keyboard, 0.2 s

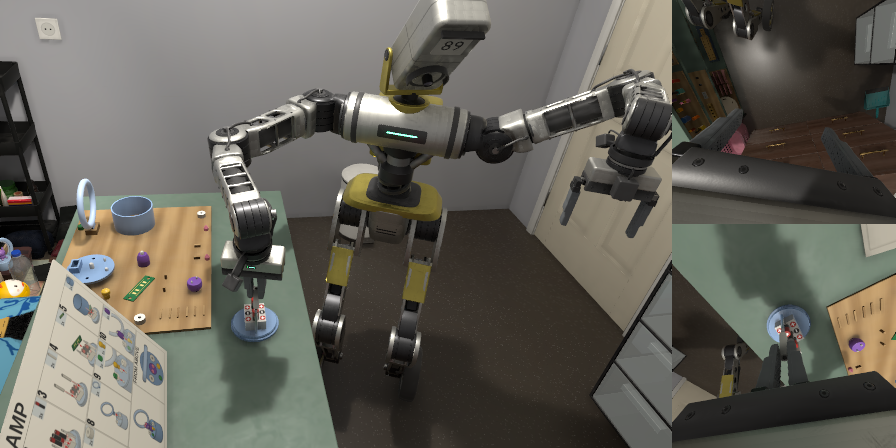R -102 663 721, 1 98 21, -100 0 5, 11. L 537 466 753, 0 100 0, 98 0 -22, 110. Base. Camera 798, 5 56 83, 100 -9 0

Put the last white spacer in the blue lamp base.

R> a1 f5 w1 x11
